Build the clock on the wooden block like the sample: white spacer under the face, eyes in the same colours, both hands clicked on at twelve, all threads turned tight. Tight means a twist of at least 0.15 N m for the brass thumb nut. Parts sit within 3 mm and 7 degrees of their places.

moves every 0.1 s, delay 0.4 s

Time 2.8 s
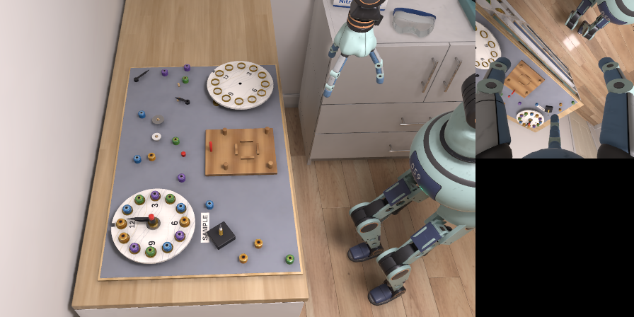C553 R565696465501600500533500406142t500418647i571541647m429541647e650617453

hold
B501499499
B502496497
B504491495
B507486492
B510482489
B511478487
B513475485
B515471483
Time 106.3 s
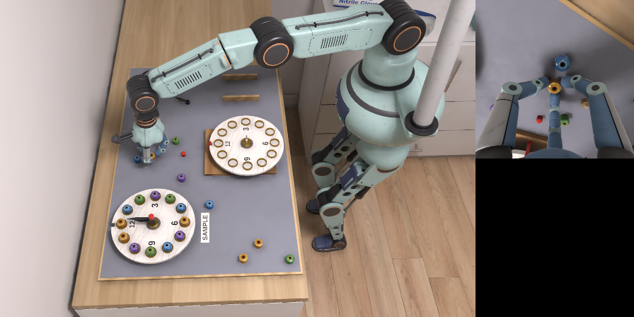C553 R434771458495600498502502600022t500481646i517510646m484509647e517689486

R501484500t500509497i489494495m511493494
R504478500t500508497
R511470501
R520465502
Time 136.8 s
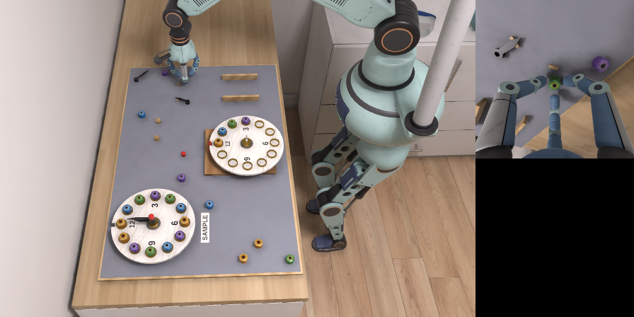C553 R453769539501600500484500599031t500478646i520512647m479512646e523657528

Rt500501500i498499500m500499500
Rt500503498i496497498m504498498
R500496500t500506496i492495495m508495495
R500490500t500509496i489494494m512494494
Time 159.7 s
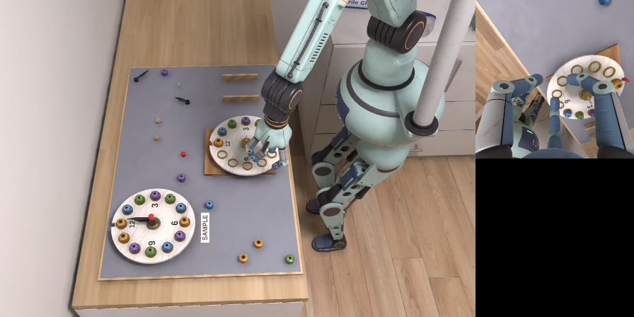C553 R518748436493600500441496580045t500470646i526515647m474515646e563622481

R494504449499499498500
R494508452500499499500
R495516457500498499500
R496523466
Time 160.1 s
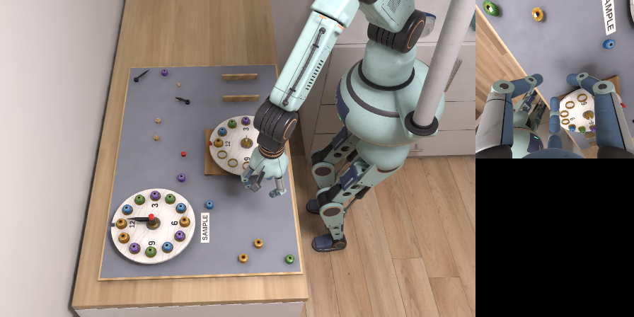C553 R516748414497600500439498579045t500470646i526515647m474515646e560632468

R497523479
R499518492499500500500
R500510498
hold
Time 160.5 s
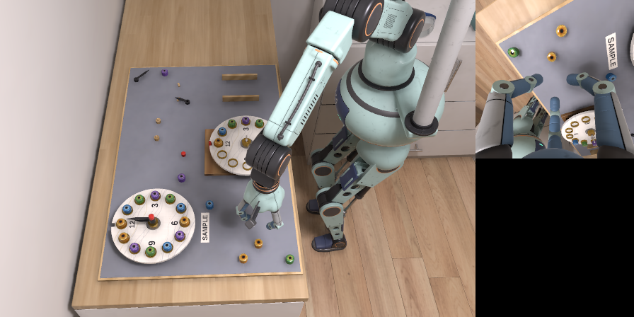C553 R513751393499600501437499578045t500470646i526515647m474515646e557646455

hold
hold
hold
R499509500t500504500i496497500m503498500
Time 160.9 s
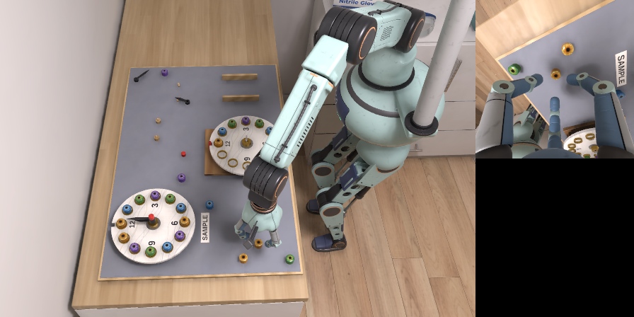C553 R513759387500600501437499578045t500470646i526515647m474515646e555654450

R498517501
R498522501t500504500i496497500m503498500
R498522500t500504500i496498500m504498500
R499517500t500504500i496498500m504498500
R499510501t500504500i496498500
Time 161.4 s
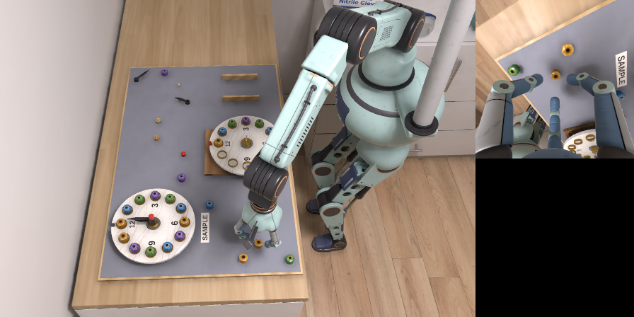C553 R512760387500600500437500578043t500471646i526515647m474515646e555655450

R500505501t500504500i496497500m504498500
Rt500504500i496497500m503498500
Rt500504500i495497500m503498500
Rt500504500i495498500m504498500
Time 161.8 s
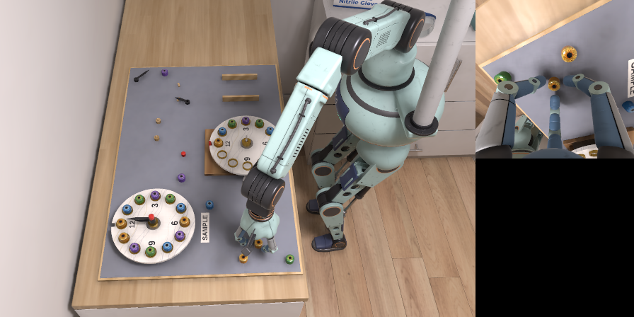C553 R512769387500600500437500578032t500476646i521512647m479513646e553660448

Rt500504500i495498500m504498500
R500499500t500502500i499500499m501499500
R500495500t500502499i495497497m503498498
R500490500t500505497i491495495m508495496
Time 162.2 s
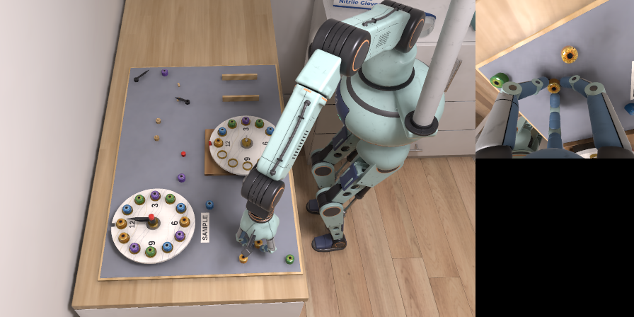C553 R512771388500600500437500578023t500481646i516509647m482511646e553661448

R500484501t500508496i489493494m511494494
R501479505
R503473517
R505472529
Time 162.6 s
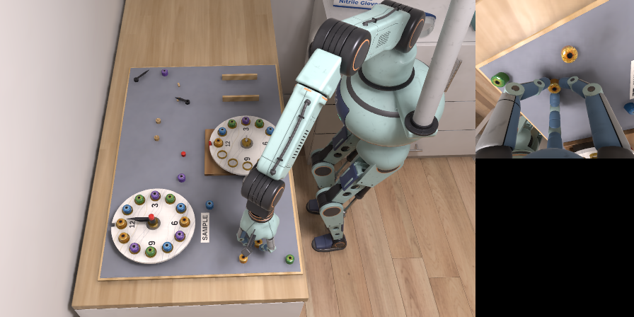C553 R512770388500600500437500578019t500483647i514508647m483510647e553660448

R507478540
R508487547
R508494549
R508498550
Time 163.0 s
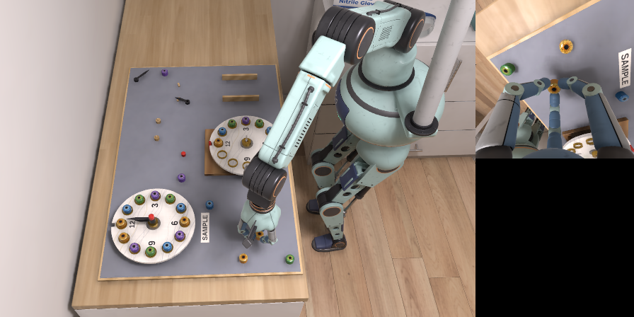C553 R512761391500600500437500578017t500483646i513507646m484509646e554652452

R508500550
R508500551
R508500550
R508500549
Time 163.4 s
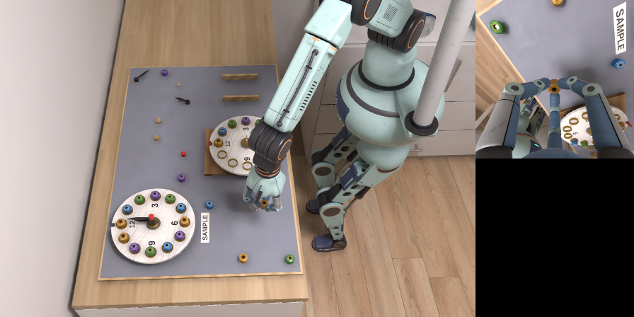C553 R516754410499600499437500578017t500483646i513507646m484509646e557637464

R509500550
R509501550
R508502546
R507503543
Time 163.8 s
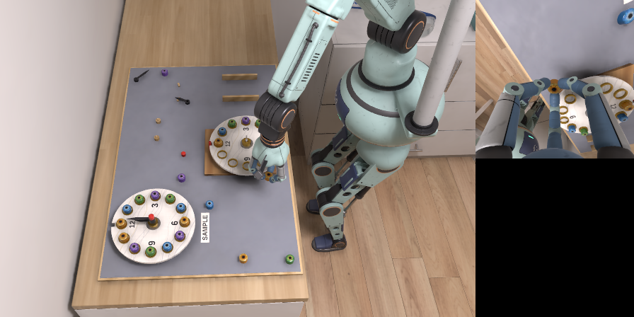C553 R519754432500600499437500578017t500483646i513507646m484509646e559627476

R505505531
R503506520
R501504509
hold
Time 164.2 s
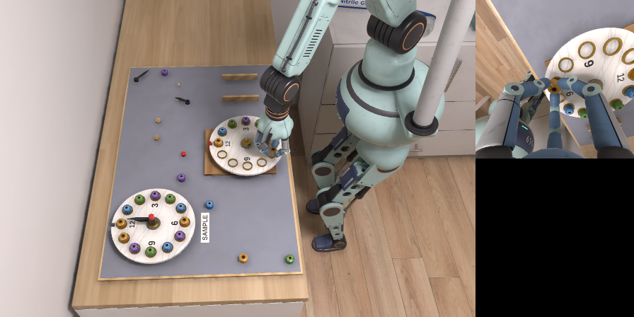C553 R523755454500600499437500578017t500483646i513507646m484509646e561621487

hold
hold
hold
R500504502
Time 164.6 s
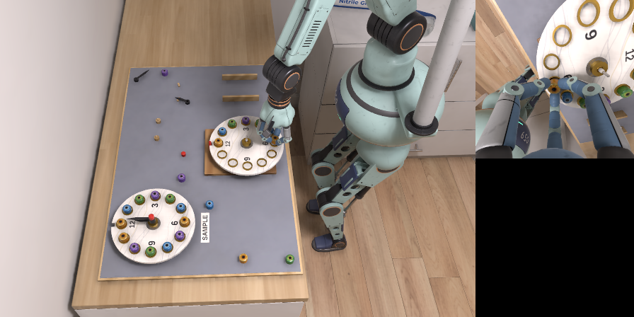C553 R525757464500600500437500578017t500483646i513507646m484509646e561620491

R500508504
R500508503
R501505502
R501504502
R501505501
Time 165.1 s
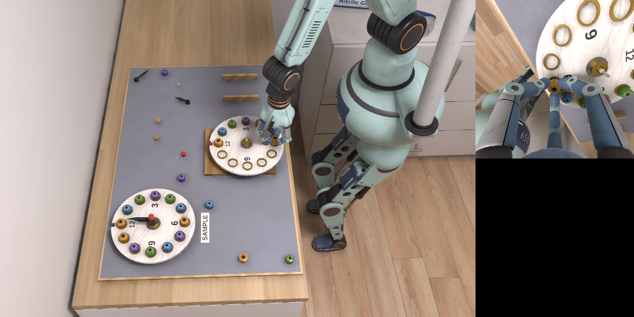C553 R525757464500600500437500578017t500483646i513507646m484509646e561620491

hold
hold
Rt500506498i493496497m507496497
R500500500t500502499i498499499m503499499
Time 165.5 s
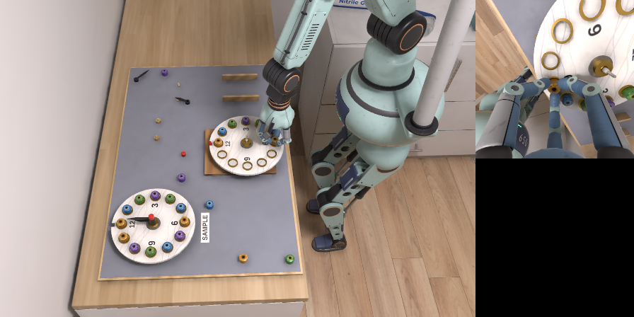C553 R525760465500600500437500578017t500483646i513507646m484509646e559621490

R500499500t500499500i501500500m499501500
R500498500t500497500i503502500m497502500
R500494500t500495500i504502500m496502500
R500489500t500488500i513508500m490506500
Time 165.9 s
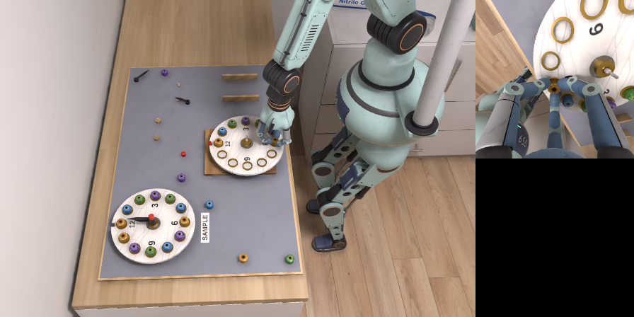C553 R525760465500600500437500578017t500483646i513507646m484509646e559622490

R497483503i511506500m493504500
R491478507t500493500i508505500
R481480517
R470483527
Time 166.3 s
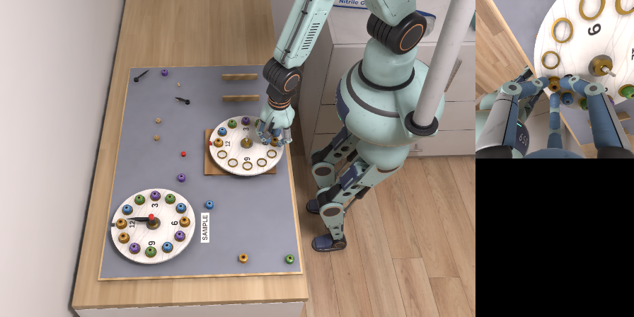C553 R525759465500600500437500578025t500479646i516509646m481511646e560621490

R464489533
R462495535
R462499534
R462500534
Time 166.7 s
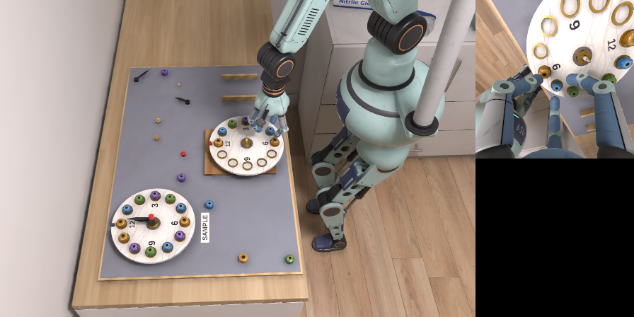C553 R519750470500600500437500578043t500470646i526515646m475515646e563617495

R461500535
R462500535
R462500535
R462500535
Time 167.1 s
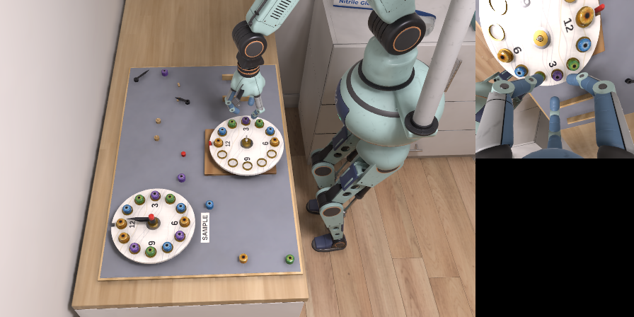C553 R503748485501600499437501578044t500470646i526515646m475515646e558619502

R462500534
R462500534
R462500535
R462501535
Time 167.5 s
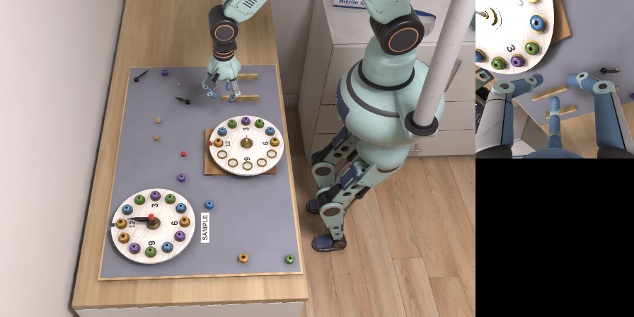C553 R486748501501600499437501578044t500470646i526515646m475515646e549624508

R462501535
R462500534
R462500535
R462501535
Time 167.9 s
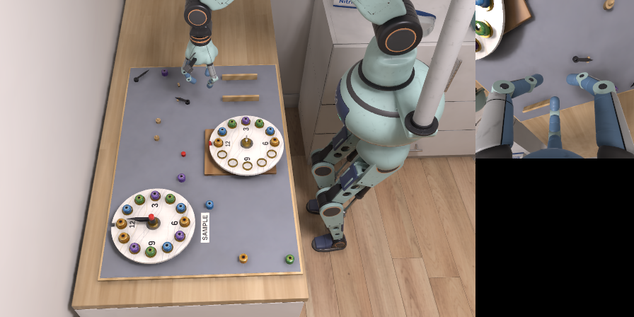C553 R469748516501600499437501578044t500470646i526515646m475515646e540632515

R463504534
R463507533
R467515529
R473522524
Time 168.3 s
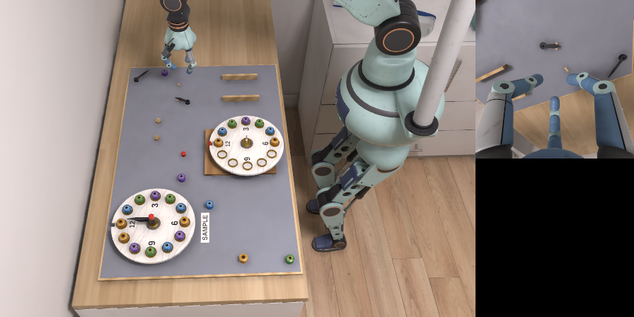C553 R453748531501600500437501578044t500470646i526515646m475515646e530644522

R483522515
R492518506
R498510501
hold
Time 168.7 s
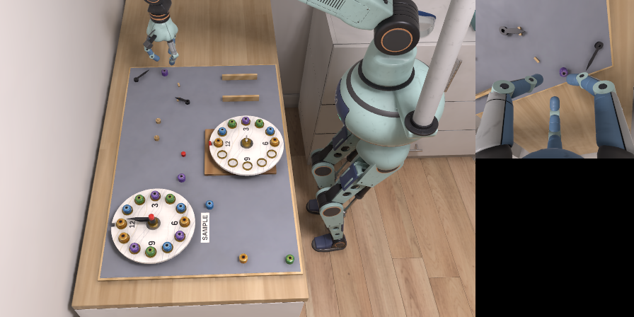C553 R438753545501600499437501578044t500470646i526515646m475515646e520663529

hold
hold
hold
R500508500t500504500i496498500m503498500
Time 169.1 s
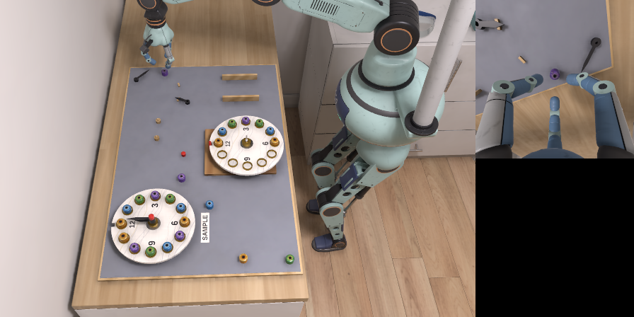C553 R435759548501600500437501578044t500470646i526515646m475515646e517675532

R499517500
R499522500t500504500
R499521500t500504500i496498500m503498500
R500517500t500504500i496498500m503498500
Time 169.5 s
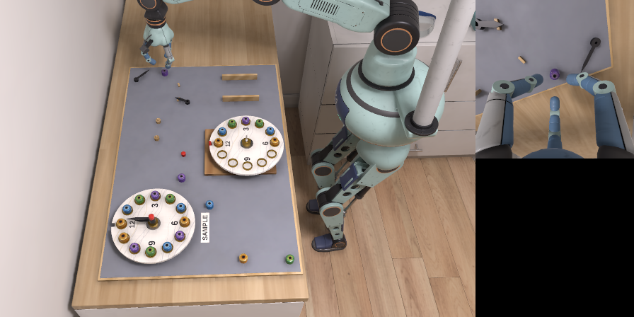C553 R435760548500600500437500578043t500470646i526515646m475515646e517674532

R500510500t500504500i496498500m503498500
R500505500t500504500i496498500m503498500
Rt500504500i496498500m503498500
Rt500504500i496498500m503498500
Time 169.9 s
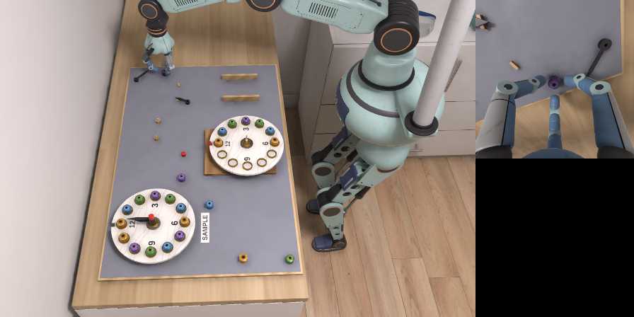C553 R434769548500600500437500578034t500476646i521513646m478512646e516679532

Rt500504500i496497500m503498500
Rt500504500i496497500m504498500
R500499500t500504500i496497500
R500495500t500501499i498499499m502499499
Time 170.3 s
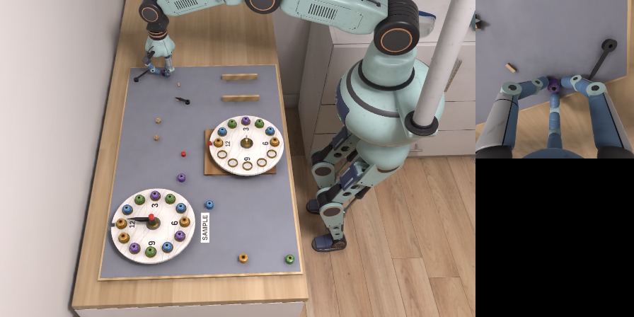C553 R434771548500600500437500578024t500481646i517510646m482510646e515681532

R500490500t500504498i494496496m506497497
R501483499t500507496i490494494m510494495
R503477497500499500500t500508496i489494494m510494495
R508468492500498500500i490495495
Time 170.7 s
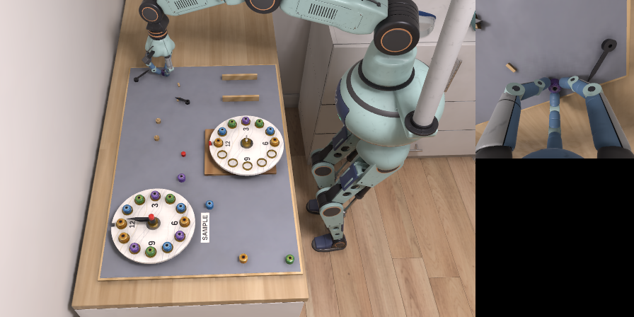C553 R434770548500600500437500578019t500483647i515509647m484509647e515681532

R514462485500496500500
R522467476500494500500
R529476469500492500500
R534486465500491499500
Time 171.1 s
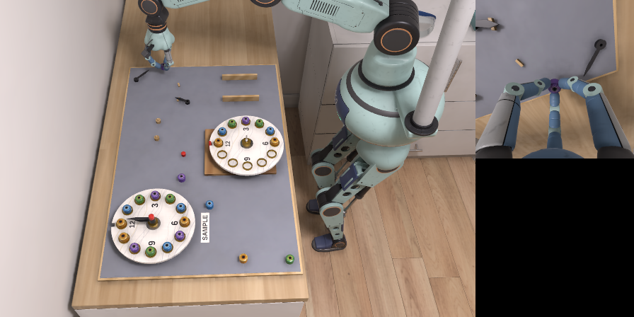C553 R435762547500600500436500577017t500484646i513508646m484509646e517675532

R536494462500490499500
R536499462500490499500
R535500463500490499500
R536500462500490499500
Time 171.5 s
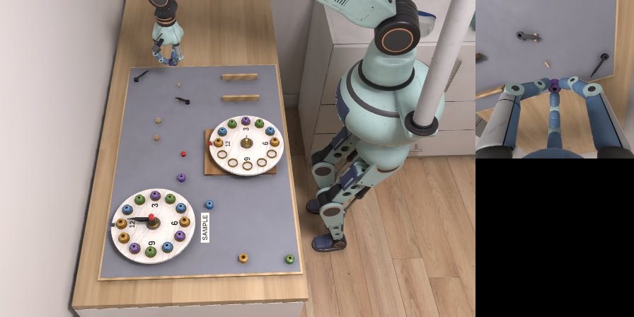C553 R446749536499600500429499570017t500484646i513508646m484509646e524654526

R536500462500490500500
R536500462499490500500
R536500462499490499500
R535500463500490499500
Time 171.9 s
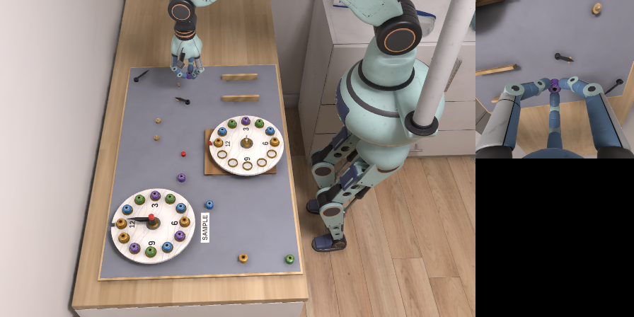C553 R462748519500600501419499558017t500484646i513508646m484509646e533639518

R535500462500490499500
R536500462500490499500
R536500462499490499500
R536500462499490500500
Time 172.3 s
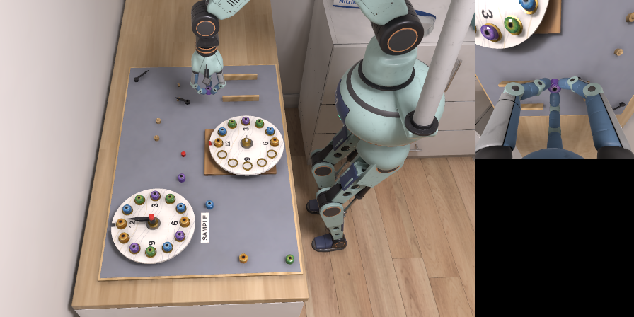C553 R478748502499600500411499545017t500484646i513508646m484509646e542630510

R535500462500490500500
R536500462500490499500
R536500463499490499500
R536501462499490499500
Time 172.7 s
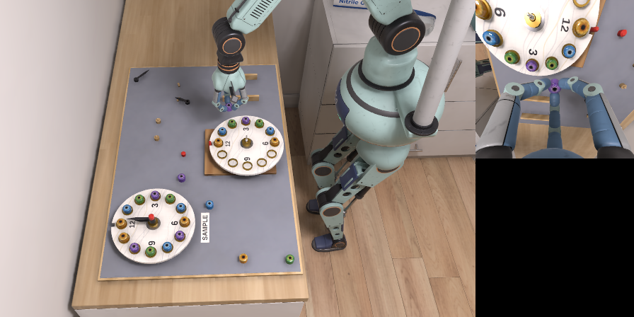C553 R493748485500600500405499531017t500484646i513508646m484509646e551624503

R536504462500490500500m509493495
R533510465500491500500
R528515469499492499500
R518517481499495499500
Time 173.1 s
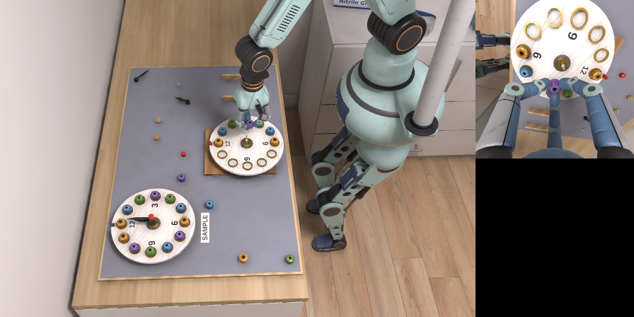C553 R509748469499600500401499516017t500484646i513508646m484509646e558620496

R508516491
R503510497499499500500
hold
hold
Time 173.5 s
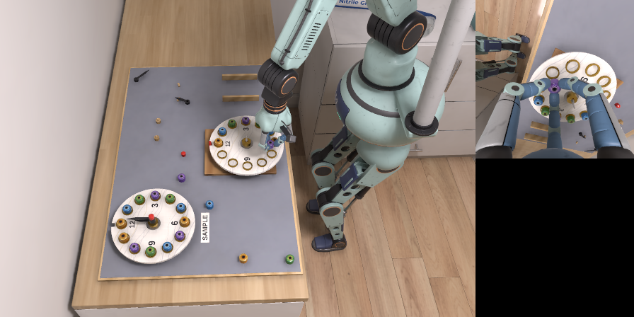C553 R522753455500600500400500503017t500484646i513508646m484508646e562620488

hold
hold
R499504502
R498508503
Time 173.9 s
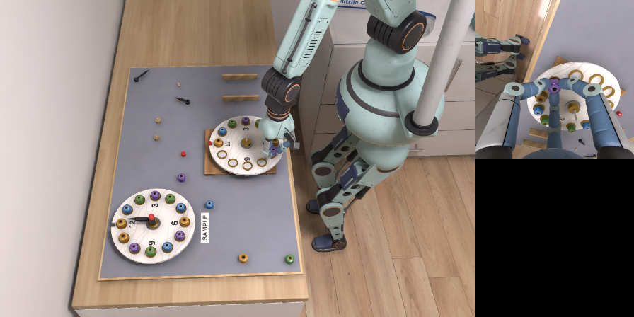C553 R524757453500600500400500502017t500484646i513508646m484508646e560622486

R498508503
R499505503t500507497i492494495m510494494
R500504502
R500504500
hold
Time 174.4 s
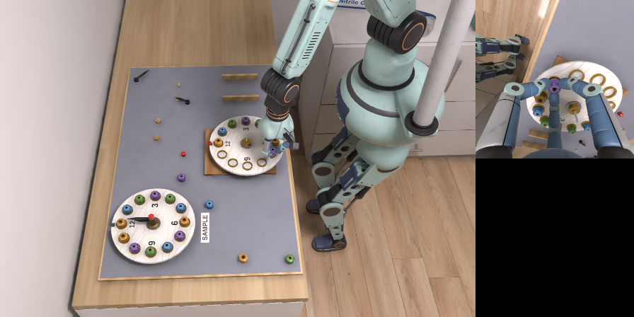C553 R523758454500600500400500502017t500484646i513508646m484508646e559623485

hold
hold
R500500500t500506498i493496497m507496497
Rt500502499i498499499m502498499
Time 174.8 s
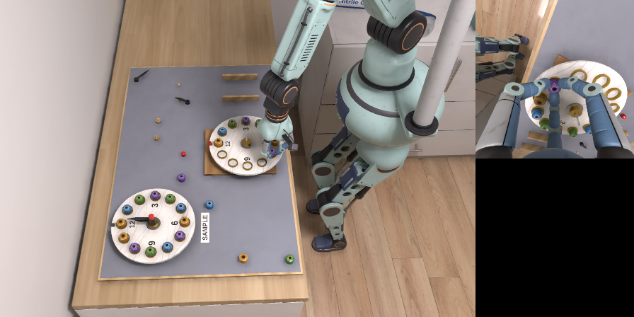C553 R523761455500600500400500502017t500484646i514507646m485508645e558624485

R500499500t500499500i501501500m499500500
R500498500t500497500i503501500m497501500
R500494500t500495500i504502500m496502500
R499489499t500487500i511506500m489507500
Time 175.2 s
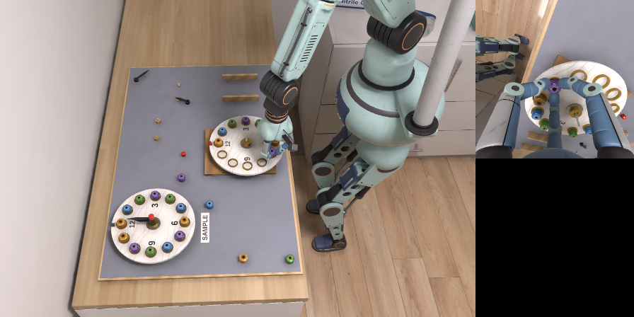C553 R523760455500600500400500502017t500484646i514507646m485508645e558624485

R494486495t500489500m492505500
R488485489t500493500
R477487480m499501500
R468492472m500501501
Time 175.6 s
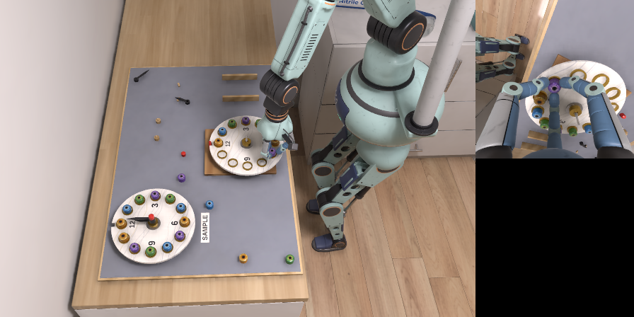C553 R523759455500600500400500502023t500480646i516509646m482510646e559623485

R463496468
R461498467
R462499467500500500500
R462500467
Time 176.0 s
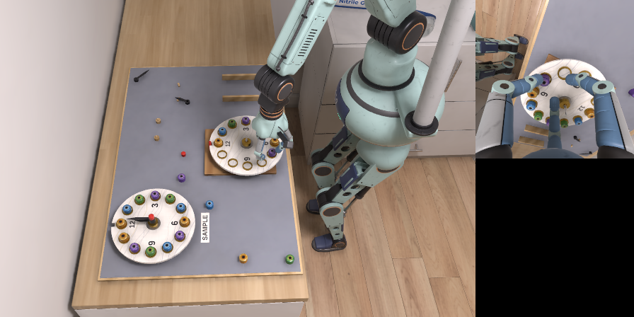C553 R517753450499600500400499502043t500470646i526514646m474514646e559623485

R462502467
R463504468
R465508470
R469512473
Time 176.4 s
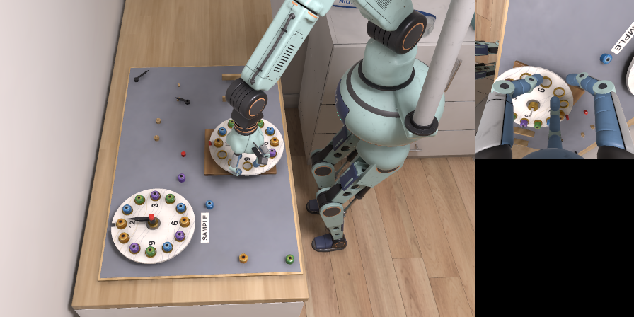C553 R501752435500600500400500502044t500470646i526514646m474515647e551632478

R480515482
R490515491
R497509497
R499503500
